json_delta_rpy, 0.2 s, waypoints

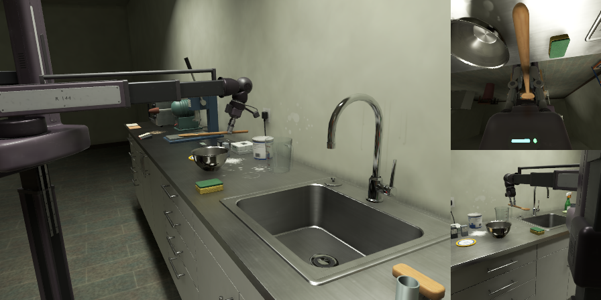R 558 532 1111, -28 -22 -93, 60 -80 0, 11. Camera 1045 -699 1345, -37 90 -23, 93 37 -5

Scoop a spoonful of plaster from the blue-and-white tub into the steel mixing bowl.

{"arm": {"position": {"x": 0.0, "y": 0.0, "z": 50.0}, "rotation": {"roll": 0.5, "pitch": -0.6, "yaw": 0.0}, "grip": 0.00}}
